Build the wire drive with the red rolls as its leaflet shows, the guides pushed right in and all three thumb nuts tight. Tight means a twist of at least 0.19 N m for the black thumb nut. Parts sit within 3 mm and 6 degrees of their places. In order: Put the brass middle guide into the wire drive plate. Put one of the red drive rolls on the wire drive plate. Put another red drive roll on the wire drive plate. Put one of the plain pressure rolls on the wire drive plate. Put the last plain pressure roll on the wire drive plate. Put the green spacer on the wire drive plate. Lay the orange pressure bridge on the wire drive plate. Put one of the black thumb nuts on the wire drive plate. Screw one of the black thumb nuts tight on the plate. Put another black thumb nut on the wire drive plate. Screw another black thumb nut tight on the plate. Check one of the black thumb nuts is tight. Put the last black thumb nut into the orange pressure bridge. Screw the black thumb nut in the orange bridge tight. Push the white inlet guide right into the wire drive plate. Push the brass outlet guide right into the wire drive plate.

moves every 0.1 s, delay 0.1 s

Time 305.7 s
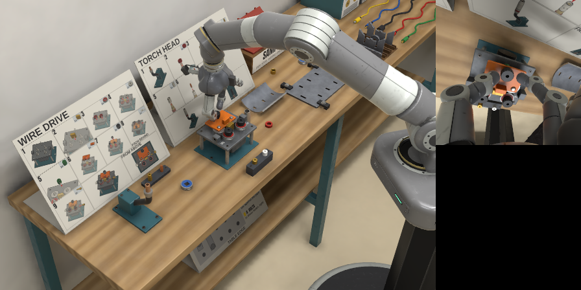C542 R505803632503599510527489596029t500472676i530624658m500525678r470624657e559689558

R500501500500471500500
R500501500500491500500
hold
hold
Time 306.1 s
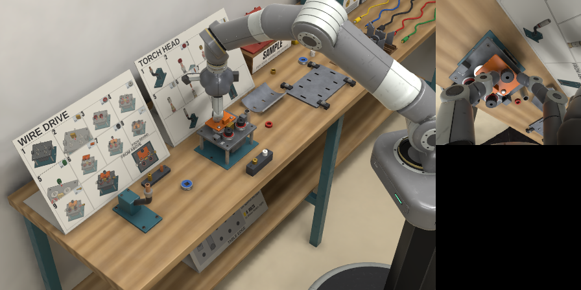C542 R505804632499599511490489599029t500472676i530625657m500525678r470625657e564684562

R501499500500502500500t500504500m500496500
R500499500500506500500t500505500m500495500
R500500499500524500500m500495500
R500500500500543500500t500499500m500495500
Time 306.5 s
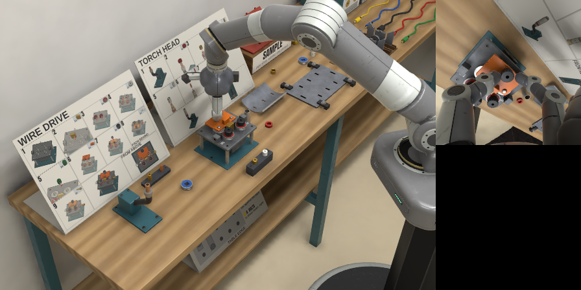C542 R505804632500599510500490599023t500475676i530625657m500521678r470625657e563684562

R499500500500551500500t500501499m500498499
R499500501500552500500t500505498i500497502m500493497r500497502
R500501501500552500500t500510497i500493506m500489495r500493506
R500500500500551500500t500511497i500493506m500486495r500493506
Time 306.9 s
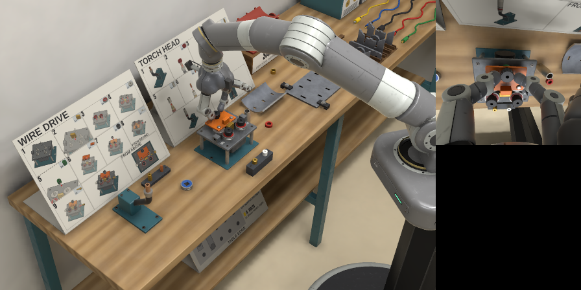C542 R505804632507599508570490571021t500475676i530623658m500519678r470623658e557692556

R500500501500551500500i500492506r500492506
R500500501500552500500i500492506r500492506
R500500501500552500500i500492506r500492506
R501501501499552500500i500492505r500492505
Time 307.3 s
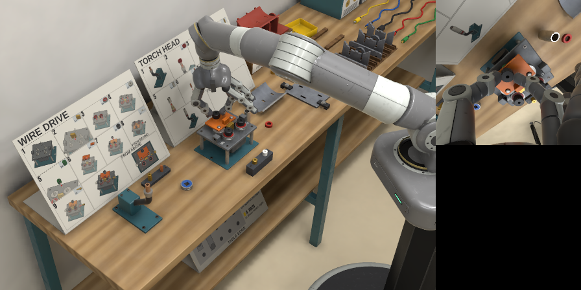C542 R505804631510599501599490499019t500476676i530614666m500519677r470614666e551702554

R501501501499552500500i500492505r500492505
R501501501500551500500i500492505r500492505
R501501501500551500500i500492505r500492505
R501501501500552500500i500492504r500492504
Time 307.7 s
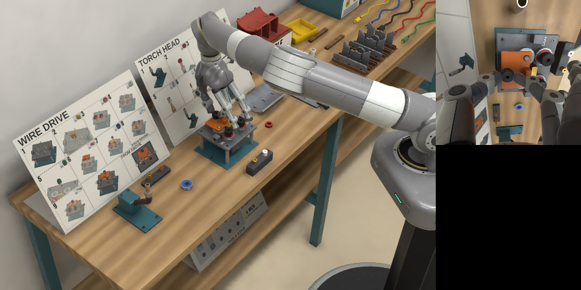C542 R505804632507599493569490428019t500476676i530604672m500519677r470604672e548710553

R501501500500552500500
R502501500500548500500e493519492
R501501500500529500500i500496501r500496501
R501501500500509500500
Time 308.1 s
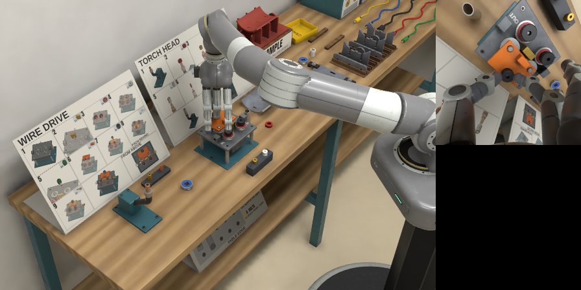C542 R505804632500599490502490401019t500476676i530597675m500519678r470597675e545717550

hold
hold
R501498500500477500500t500507498m500490497
R500496500500455500500t500502499m500497499
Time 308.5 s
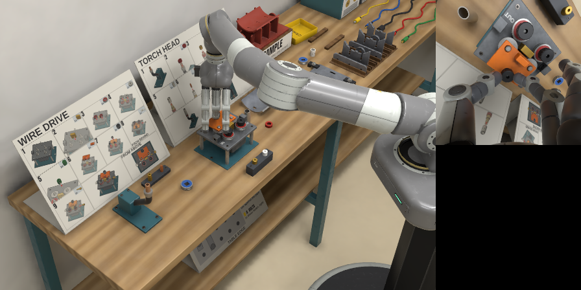C542 R505804632500599490504490401019t500476676i530594676m500519678r470594676e544718550

R500497500500448500500t500499500m500501500
R500499499500448500500t500497500m500504500
R499500499500448500500t500495500m500506500
R499499499500448500500m500504500
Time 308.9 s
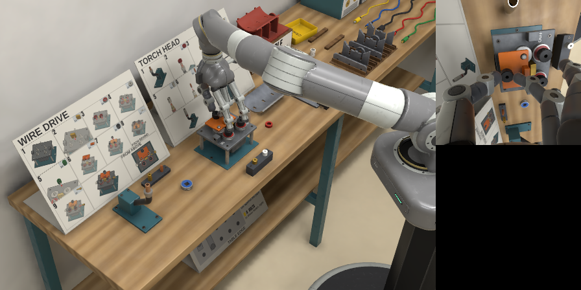C542 R505803632508599493574489433021t500475676i530594676m500519677r470594676e547710554

R500499499501448500500t500498500i500506498m500504500r500506498
R500499499501448500500i500518491m500503501r500518491
R500499499500448500500i500518490r500518490
R500500500500448500500i500516490r500516490
